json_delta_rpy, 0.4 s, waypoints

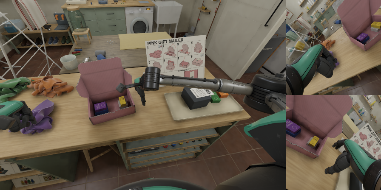R 470 -149 138, 4 -5 -100, 100 -3 4, 87, tips 15 -4 124, 24 97 126, 6 97 126, -10 40 66, -22 39 60. L 420 270 195, 14 -3 -99, -98 15 -14, 0, tips 21 -44 80, 17 -47 124, 6 -44 75, -10 -40 66, -23 -39 60. Base. Head -19 46. Camera 87 -26 573, 64 -23 -73, -32 -95 1

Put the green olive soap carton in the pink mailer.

{"right": {"position": {"x": -16.2, "y": -167.8, "z": 3.8}, "rotation": {"roll": -0.4, "pitch": -0.3, "yaw": -2.2}, "thumb": {"thumb_x": 0.1, "thumb_y": -0.5, "thumb_z": 0.0}, "index": {"index_x": 0.0, "index_y": 0.7, "index_z": -0.1}, "middle": {"middle_x": 0.0, "middle_y": 0.2, "middle_z": 0.0}, "ring": {"ring_x": -0.1, "ring_y": 0.0, "ring_z": -0.5}, "little": {"little_x": 0.2, "little_y": 0.0, "little_z": 0.0}}, "left": {"position": {"x": 0.0, "y": 0.2, "z": 0.1}, "rotation": {"roll": 0.1, "pitch": 0.0, "yaw": 0.0}, "thumb": {"thumb_x": 0.0, "thumb_y": 0.5, "thumb_z": 0.1}, "index": {"index_x": -0.3, "index_y": -1.4, "index_z": 0.9}, "middle": {"middle_x": 0.0, "middle_y": 0.0, "middle_z": -0.1}, "ring": {"ring_x": 0.1, "ring_y": 0.0, "ring_z": 0.4}, "little": {"little_x": 0.0, "little_y": -0.1, "little_z": 0.7}}, "base": {"forward": -0.1, "left": 0.0, "turn_left": 0.0}, "head": {"pan": 0.1, "tilt": 0.0}}
